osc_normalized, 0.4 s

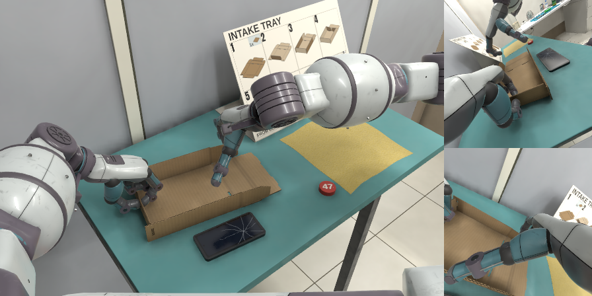R 677 -30 84, 1 0 -100, 95 -33 1, 115, tips 110 -32 111, 33 100 130, 7 105 137. L 747 200 24, -6 -11 -99, 11 99 -11, 0, tips 24 -51 132, 28 -69 135, 9 -57 78. Base. Camera 164 459 710, 58 -50 -65, -66 -75 -1

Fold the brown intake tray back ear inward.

[-0.005, 0.000, -0.020, 0.001, -0.001, -0.013, -0.93, 0.000, 0.000, 0.000, 0.000, 0.000, 0.000, 0.000, 0.000, 0.000, 0.000, 0.000, 0.000, 0.000, 0.000, 0.000, 0.99, 0.000, 0.000, 0.000, 0.000, 0.000, 0.000, 0.000, 0.000, 0.000, 0.000, 0.000, 0.000]
